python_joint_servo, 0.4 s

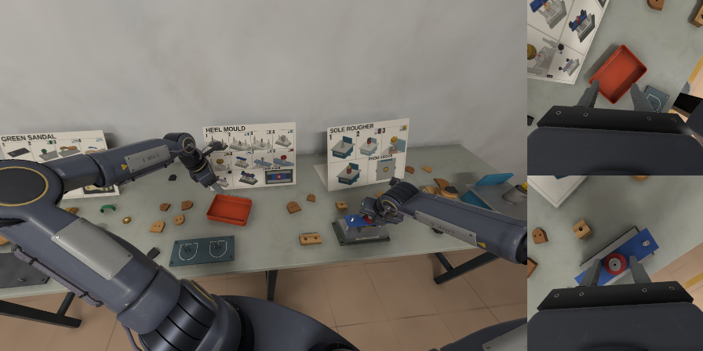R joints 29 35 40 106 109 -46 57, 532 -230 114, 38 -5 -92, -12 -99 0, 52. L joints 72 26 67 101 148 -56 -43, 456 335 178, 24 -25 -94, -72 -70 0, 58. Torso joints 514. Base. Camera 50 25 710, 67 21 -71, 30 -95 0
right.servo_j([0.499, 0.603, 0.693, 1.843, 1.907, -0.803, 0.991])
right.gripper.move(0.052)
left.servo_j([1.248, 0.448, 1.168, 1.762, 2.586, -0.986, -0.750])
left.gripper.move(0.058)
torso.move(0.514)
base.move(0.000, 0.000, 0.000)

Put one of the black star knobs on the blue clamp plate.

right.servo_j([0.522, 0.519, 0.741, 1.881, 1.988, -0.827, 0.945])
left.servo_j([1.249, 0.447, 1.169, 1.762, 2.587, -0.985, -0.751])
